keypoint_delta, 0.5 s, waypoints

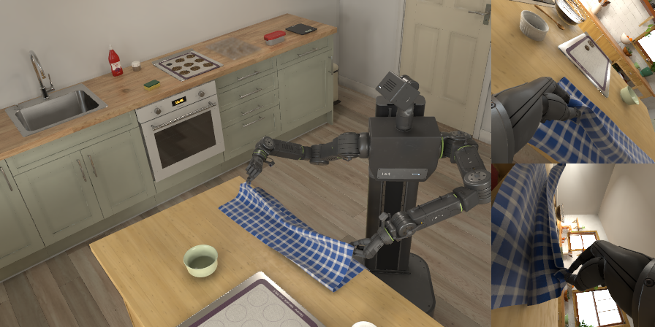R -113 1215 1662, -67 57 -48, 25 -43 -87, 0, tips 14 33 103, 14 46 104, 5 38 53, -8 36 47, -18 35 43. L 241 1210 1217, -86 26 44, 30 -43 85, 0, tips 12 -35 105, 15 -44 106, 5 -38 53, -9 -36 47, -18 -35 43. Camera 2217, -6 56 83, 99 10 0

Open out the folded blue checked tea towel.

R537534520499508514498509513t500508497i501492497m500500500r500500500l500500500 L525518517525533517520534509t503481492i502517492m500500500r500500500l500500500
